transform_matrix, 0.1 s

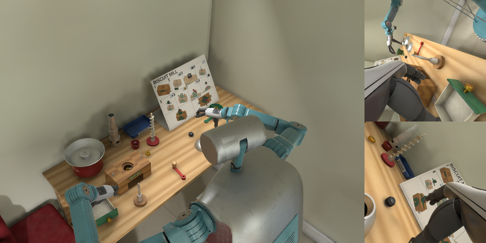R 580 -390 96, 43 -11 -90, 86 36 36, 96, tips 15 -12 123, 21 106 124, 4 106 125. L 529 316 126, 40 -5 -91, 15 99 2, 96, tips 15 11 123, 21 -105 124, 4 -105 125. Base. Camera -279 704 1290, 52 -55 -66, -71 -70 2
right matrix: -0.281 0.859 0.428 0.580 0.926 0.360 -0.114 -0.390 -0.252 0.365 -0.896 0.096; gripper: 0.096; thumb: 0.015 -0.012 0.123; index: 0.021 0.106 0.124; middle: 0.004 0.106 0.125
left matrix: -0.902 0.152 0.404 0.529 0.146 0.988 -0.045 0.316 -0.406 0.018 -0.913 0.126; gripper: 0.096; thumb: 0.015 0.011 0.123; index: 0.021 -0.105 0.124; middle: 0.004 -0.105 0.125
base: 0.000 0.000 0.000

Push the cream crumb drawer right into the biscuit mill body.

right matrix: -0.281 0.859 0.428 0.580 0.926 0.360 -0.113 -0.390 -0.252 0.365 -0.896 0.096
left matrix: -0.897 0.155 0.414 0.547 0.143 0.988 -0.060 0.318 -0.418 0.006 -0.908 0.122
